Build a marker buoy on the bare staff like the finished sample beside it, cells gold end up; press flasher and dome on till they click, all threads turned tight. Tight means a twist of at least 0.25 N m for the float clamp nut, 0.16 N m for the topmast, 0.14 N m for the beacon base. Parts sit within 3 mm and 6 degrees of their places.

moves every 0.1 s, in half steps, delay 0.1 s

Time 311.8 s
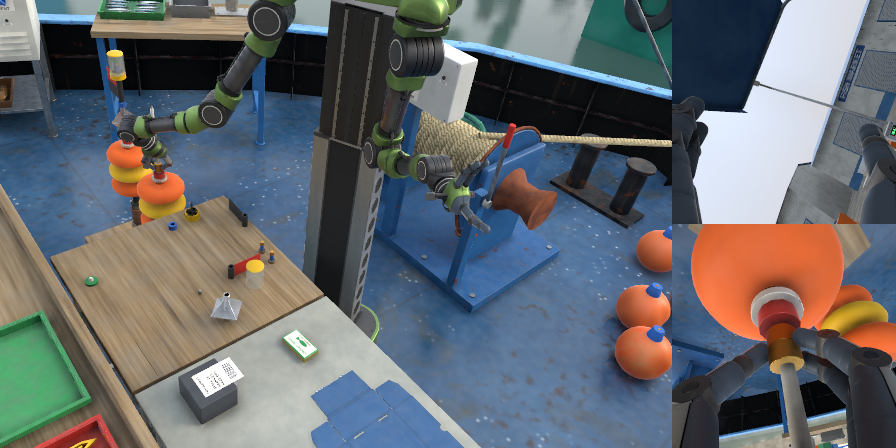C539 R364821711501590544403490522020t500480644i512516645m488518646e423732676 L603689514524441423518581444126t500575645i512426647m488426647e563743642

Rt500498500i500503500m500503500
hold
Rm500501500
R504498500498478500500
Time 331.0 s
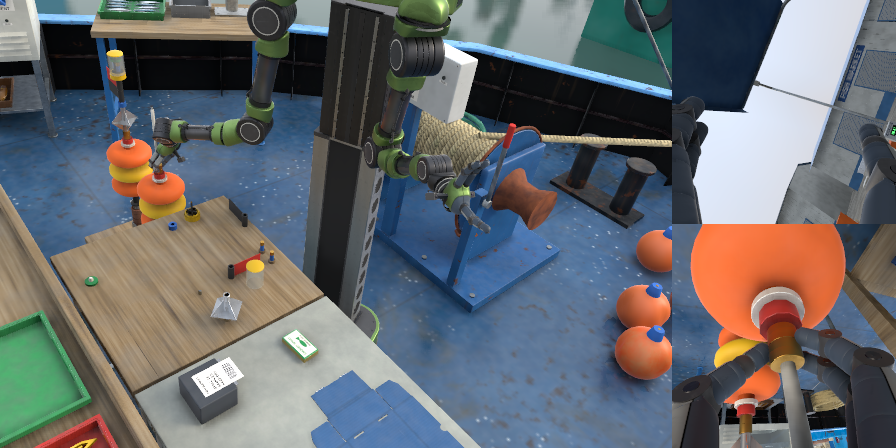C539 R364822712460590516443490419019t500481644i512517646m488517646e457745670 L603689514524441423518581444126t500575645i512426647m488426647e563743642

R495496493500662498500
R494496495498662496500
R498496496498642496500t500511496i500491497m500491497
R500494498498598496500t500501500i500499500m500499500
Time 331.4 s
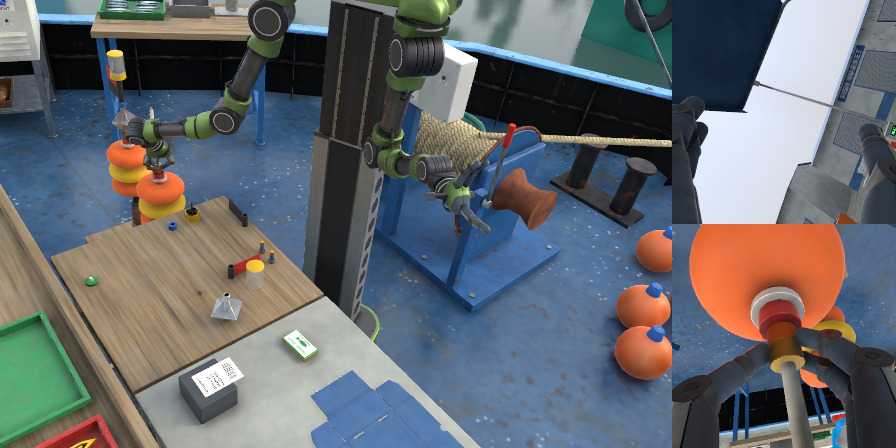C539 R364822711485590541401489489019t500481644i512517646m488517646e433738673 L603689514524441423518581444126t500575645i512426647m488426647e563743642

Rt500499500i500501500m500501500
Rt500498500i500503500m500503500
hold
hold
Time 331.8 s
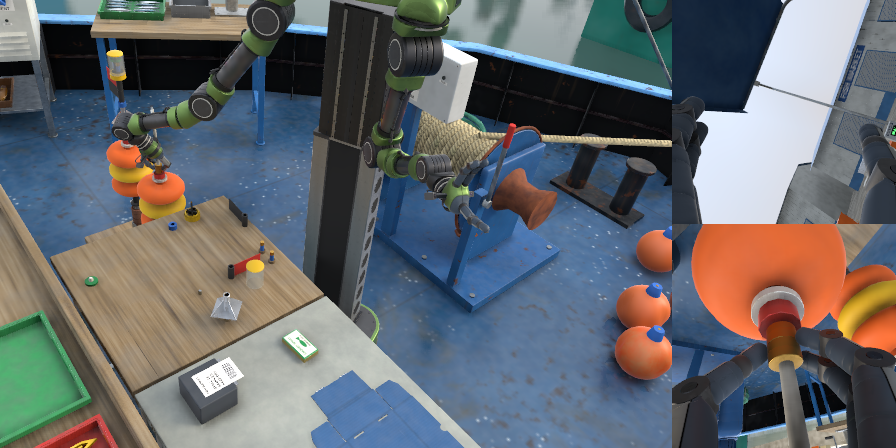C539 R364822711505590543405491530023t500478645i512519646m488518646e420730677 L603689514524441423518581444126t500575645i512426647m488426647e563743642

R502498500498480502500
R504500502500434502500t500501500
R506502503500390500500t500502500
R510500503502358500500
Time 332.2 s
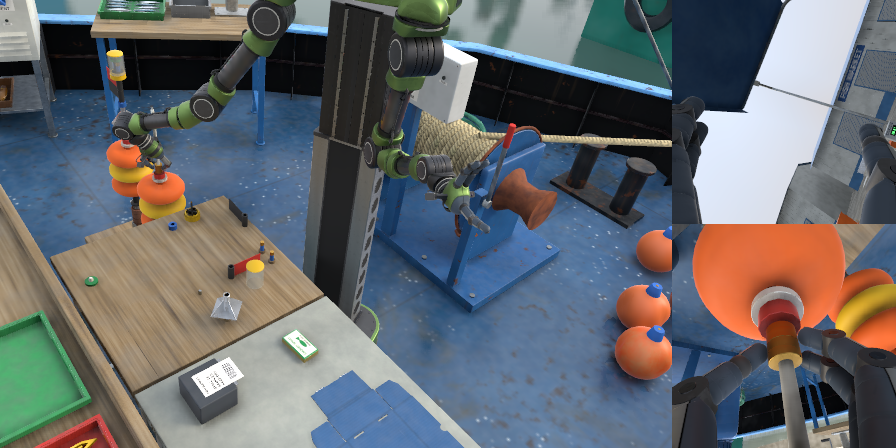C539 R363821711501590543403491522025t500478644i512520646m488520646e422732676 L603689514524441423518581444126t500575645i512426647m488426647e563743641

R512496505502344500500t500503499
R511494507502338500500
R511494509504338500500
R509494511504338500500t500503499
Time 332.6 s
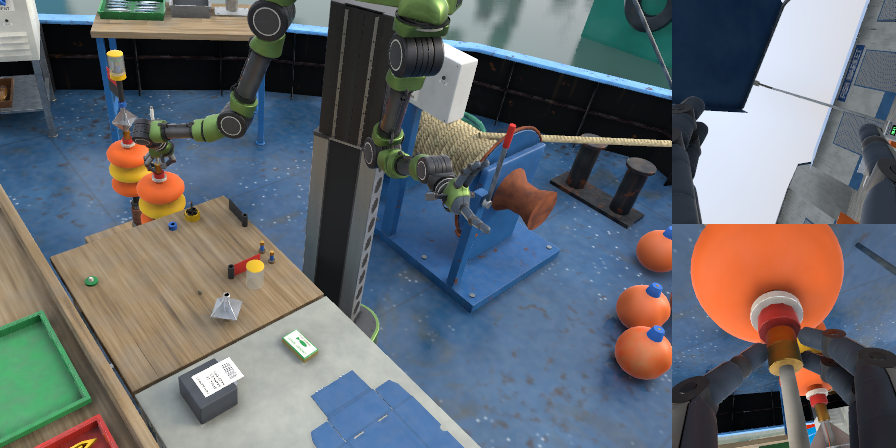C539 R364822711470591530415489449025t500478644i512520646m488520646e446742671 L603689514524442423518581444126t500575645i512426647m488426647e563743641

R509496511506344501500t500497501i500497501
R505498508506358501500t500499501i500499501m500498500
R505498508506372503500t500508498i500493498m500491498
R503496508506400503500t500519493i500486495m500484495
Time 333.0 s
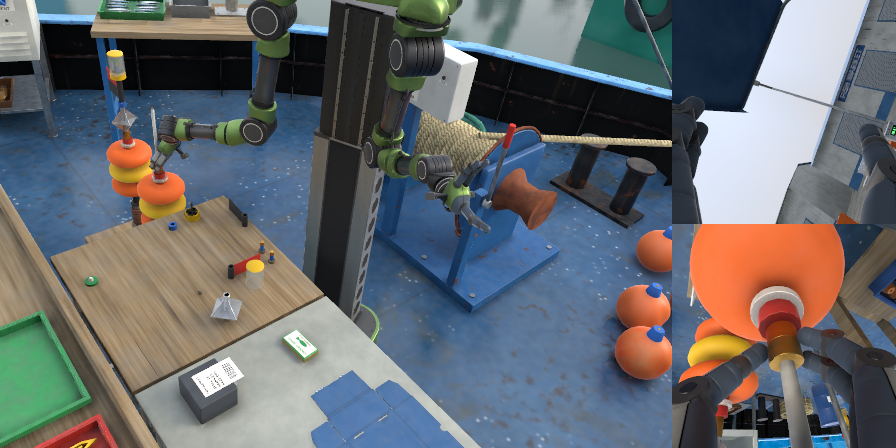C539 R364822712458591499480489403025t500478645i512520647m488520646e463745669 L603689514524441423518581444126t500575645i512426647m488426647e563743642

R501496508504436504500t500522491i500484494m500483494
Ri500484494m500483493
hold
hold
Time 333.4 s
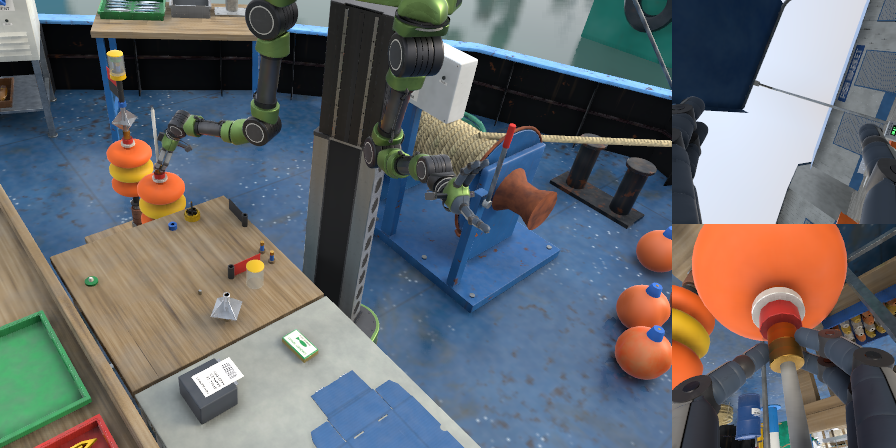C539 R364822712461590482524491403019t500481644i512517646m488517646e465745669 L603689514524441423518581444126t500575645i512426647m488426647e563743642

hold
hold
hold
hold
R502496498500532500500
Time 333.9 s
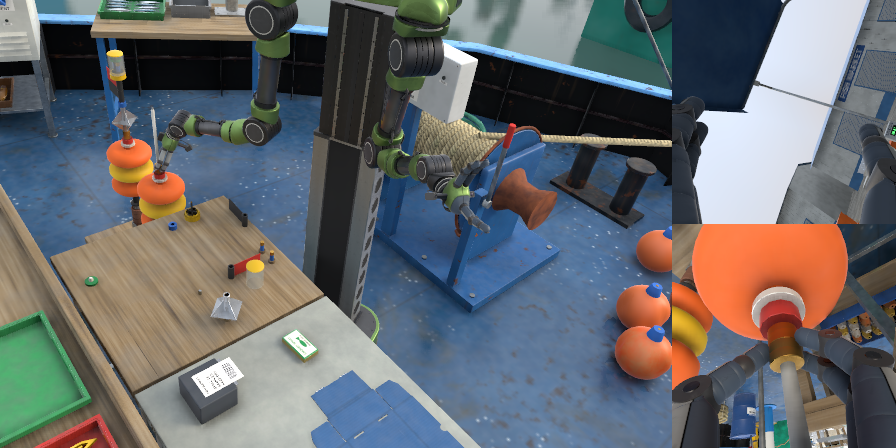C539 R364822712461590482524491403019t500481644i512517646m488517646e465745669 L603689514524441423518581444126t500575645i512426647m488426647e563743641

R502496496500564500500
R503496494500596500500t500517493i500487495m500485494
R501496494502622500500t500513496i500490497m500488496
R499496494502640500500t500516494i500488496m500486495
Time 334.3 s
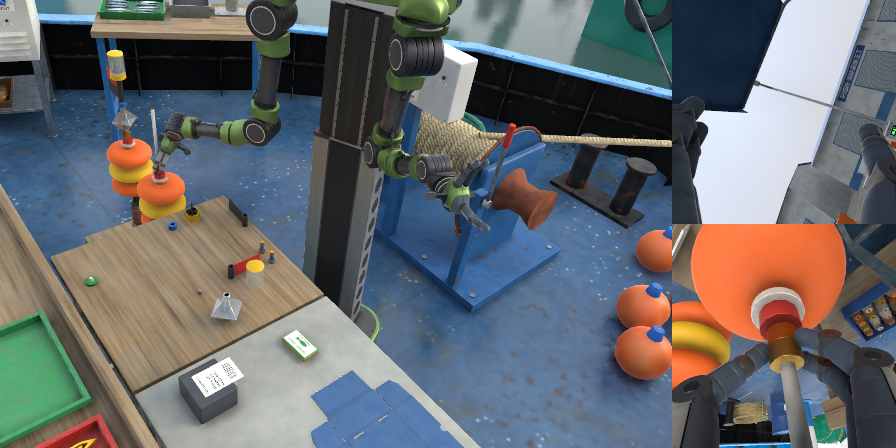C539 R364822712458590494493490401019t500481644i512517646m488517646e465745669 L603689514524441423518581444126t500575645i512426647m488426647e563743642

R499496494502654500500t500518493i500487495m500484494
R497498494502660500500t500521491i500485494m500483493
R497496494502662498500
R495496493500662498500t500520491
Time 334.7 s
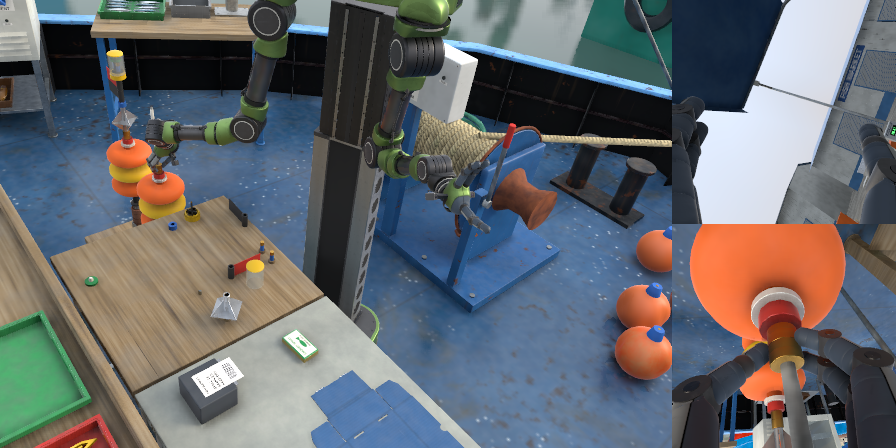C539 R364822711468590530418489444019t500481644i512517646m488517646e448743671 L603689514524442423518581444126t500575645i512426647m488426647e563743642

R496496496498662498500
R496496496498652496500t500514494i500489496m500487495
R500494498498612496500t500504499i500497499m500496499
Rt500499500i500501500m500501500
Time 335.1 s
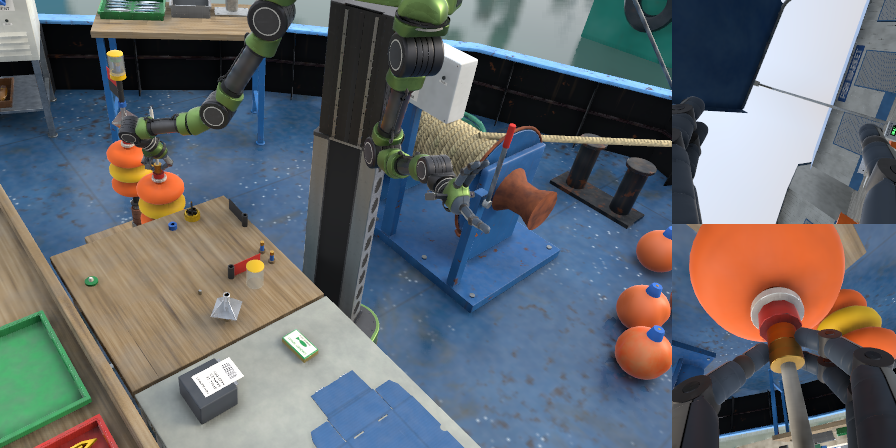C539 R363822711495590544401489512019t500481644i512517646m488517646e429736674 L603689514524441423518581444126t500575645i512426647m488426647e563743642

R504496498498530498500t500498500i500502500m500502500
R504496498i500502500m500502500
Ri500502500
R504498500498490500500m500501500
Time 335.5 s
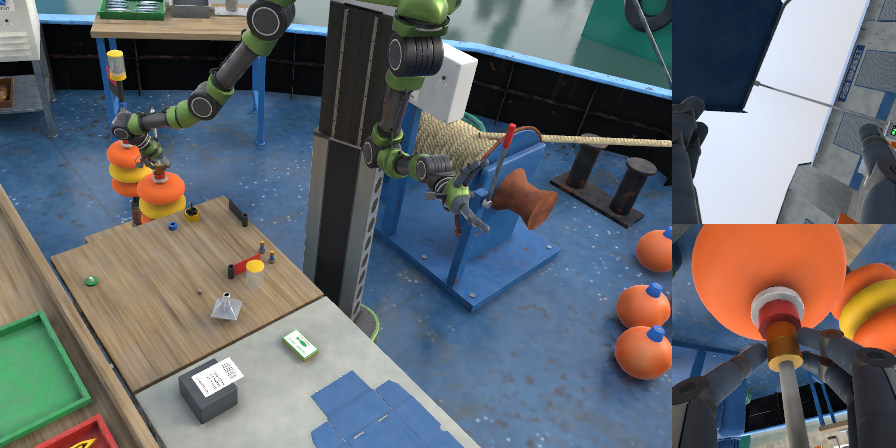C539 R364822711505590543405491531024t500478644i512519646m488519646e419730677 L603689514524441423518581444126t500575645i512426647m488426647e563743641

R504500502498448500500
R506500503500402500500
R510500503500366500500
R512496505502348500500
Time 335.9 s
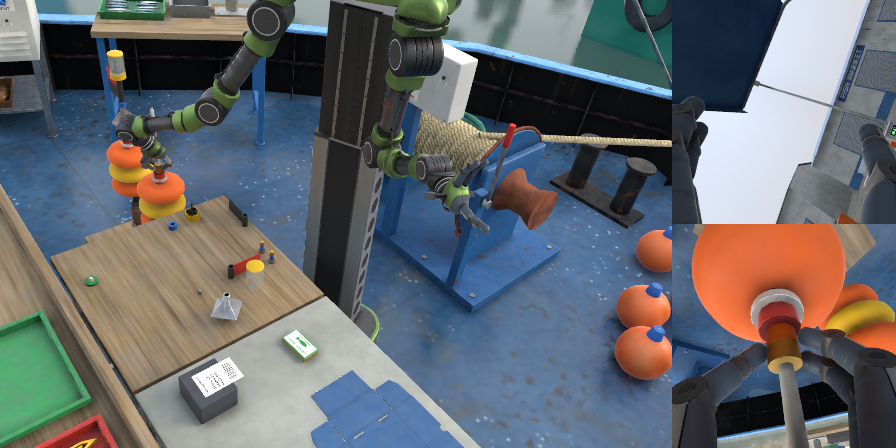C539 R363822711489591541401491494025t500478644i512520646m488520646e431737674 L603689514524441423518581444126t500575645i512426647m488426647e563743642

R513494507502340500500
R511494507504338500500
R509496509504338500500
R509496509504340500500t500497501i500497501m500497500
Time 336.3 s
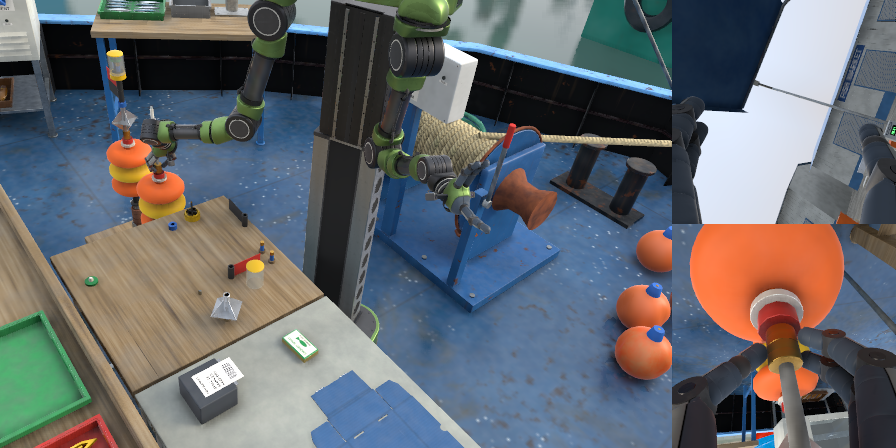C539 R364822712464591522430489429025t500478644i512520646m488520646e449743671 L603689514524442423518581444126t500575645i512426647m488426647e563743641

R507496509506354501500t500501500i500499500
R505496508504368502500t500510497i500492498m500491497
R503496508504390504500t500520493i500486495m500485495
R501496510504424504500t500521492i500484494m500484494
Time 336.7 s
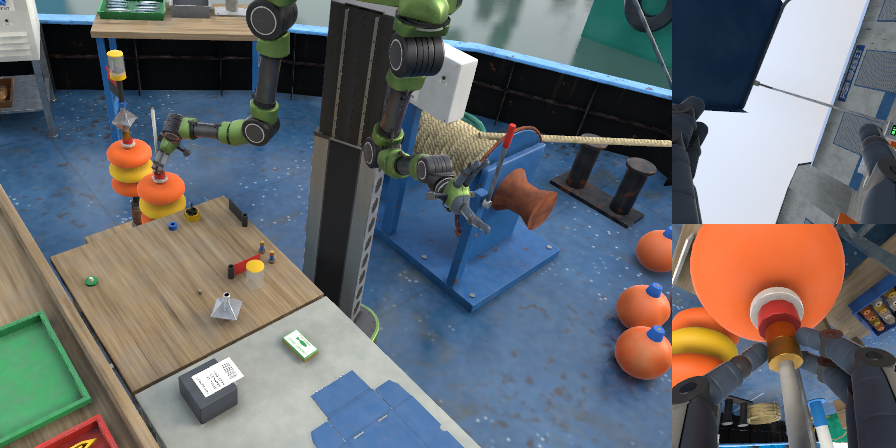C539 R364822712459591491500490401021t500479644i512518646m488516646e464745669 L603689514524441423518581444126t500575645i512426647m488426647e563743642

R501496506504468504500i500484494m500483493
R502498500502522502500t500519492i500483494
R502498496500566502500i500484494
R503498494500598500500t500512496i500489497m500488496
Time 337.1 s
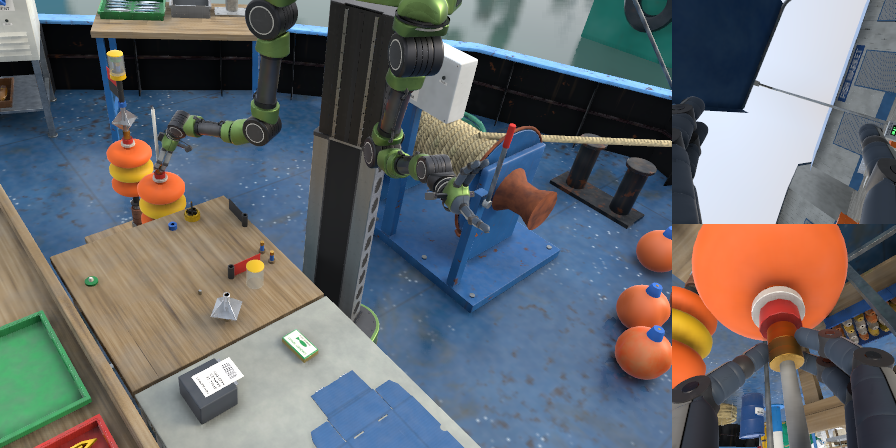C539 R364822712460590485515491402018t500481644i512517646m488516646e465745669 L603689514524441423518581444126t500575645i512426647m488426647e563743642

R501498494500624500500t500514495i500488496m500487495
R499498494502644500500t500516494i500486495m500485494
R497498494502656500500t500519492i500485494m500484493
R496498496502662500500t500520492i500484494m500483493
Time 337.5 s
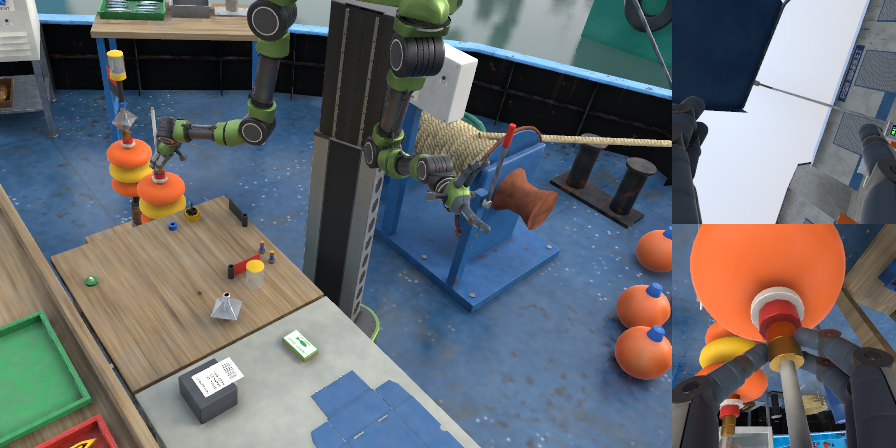C539 R364822712460590516445490417019t500481644i512517646m488516646e457745670 L604689514524441423518581444126t500575645i512426647m488426647e563743642

R495498493502662498500
R495498493500662498500
R494498495498662498500
R496496496498644498500t500512496i500490497m500490496
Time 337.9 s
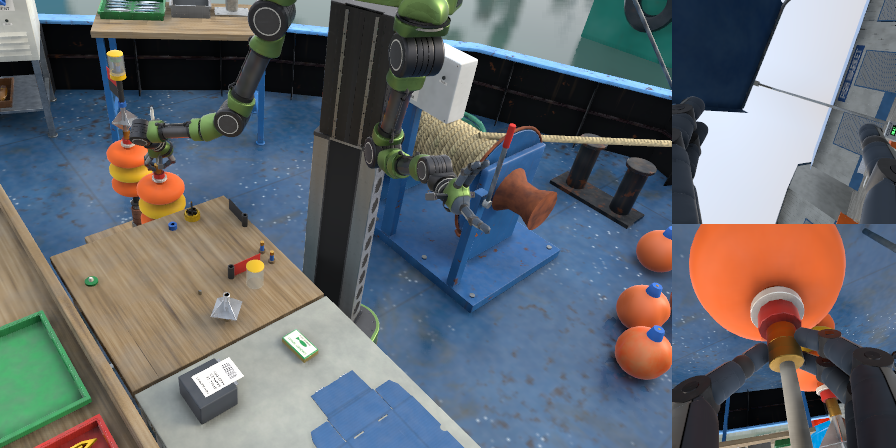C539 R364822711485590541401489487018t500481644i512517646m488516646e433738673 L603689514524442423518581444126t500575645i512426647m488426647e563743642

R500496498498602498500t500502500i500498500m500498500
Rt500499500i500501500m500501500
R502496500t500498500i500503500m500502500
Ri500502500
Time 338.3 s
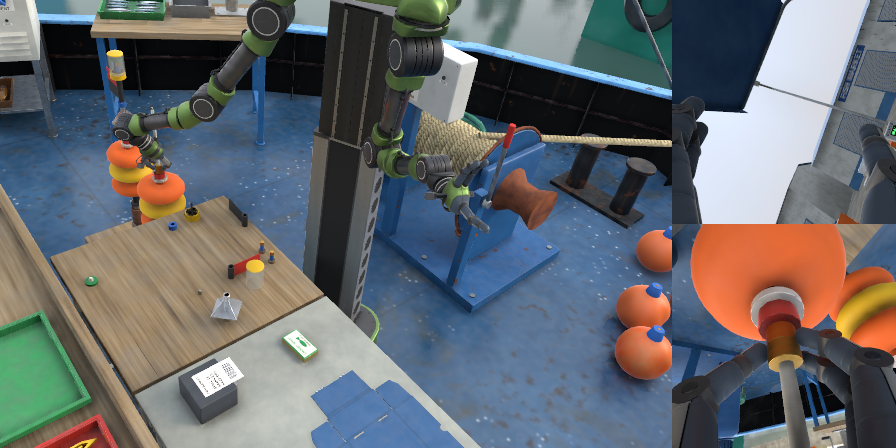C539 R364822711504590544405490529022t500478645i512518646m488517647e421731677 L603689514524441423518581444126t500575645i512426647m488426647e563743642

hold
R502498500498484500500
R504500500498440500500
R506500503500394500500
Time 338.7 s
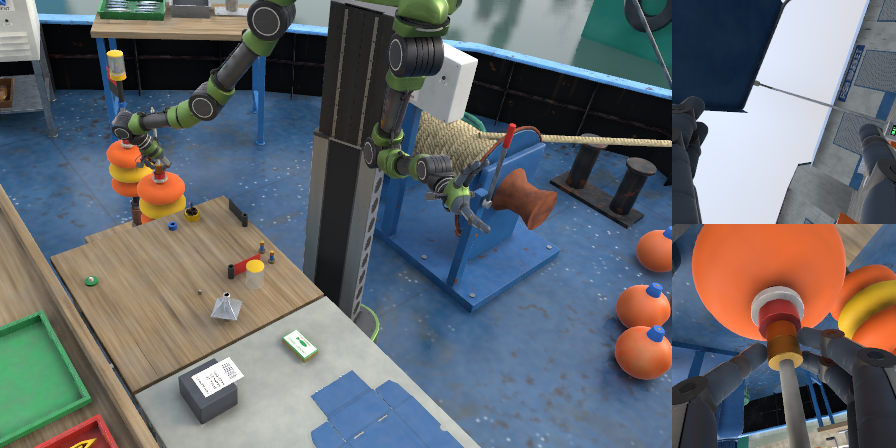C539 R363822711502590543403491523024t500477644i512519646m488518646e422731676 L603689514524441423518581444126t500575645i512426647m488426647e563743641

R510500503502360500500
R512496505502346500500
R513494507504340500500t500501499
R511494509504338500500
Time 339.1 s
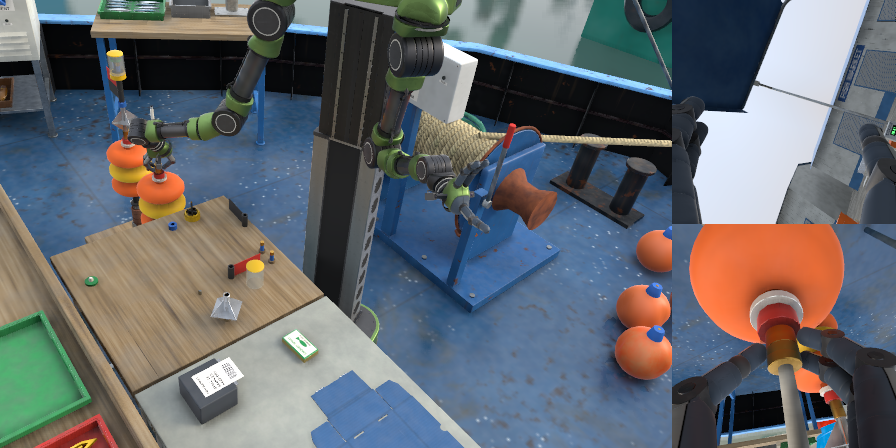C539 R363822711475591534409490460025t500477644i512519646m488518646e438740672 L603689514524442423518581444126t500575645i512426647m488426647e563743641

R509496509504338500500
R507496509504342500500t500498501i500501500
R507496509506356501500t500505499i500495498m500494498
R505498508506370503500t500514496i500488496m500487496
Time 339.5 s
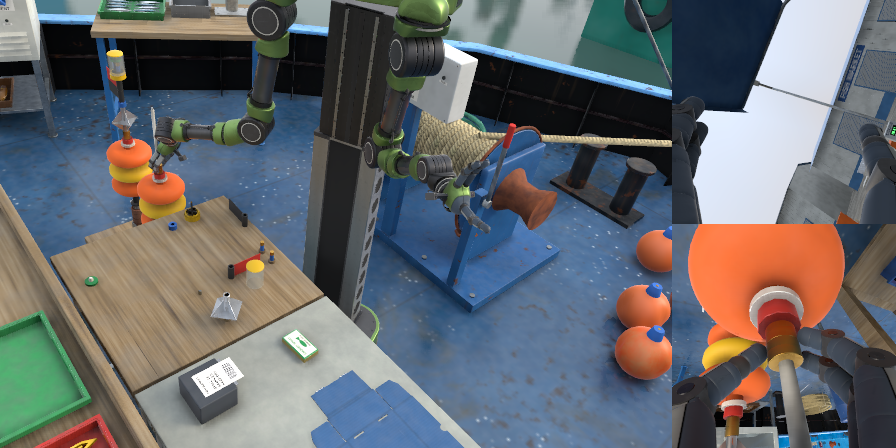C539 R364822712458591499479489403024t500477644i512519646m488518646e462745669 L603689514524441423518581444126t500575645i512426647m488426647e563743642

R503496510506396503500t500521492i500483494m500483494
R501496510504432504500t500518493i500485495
Rt500519493i500484495m500484494
R502496504t500517493i500486495m500486494
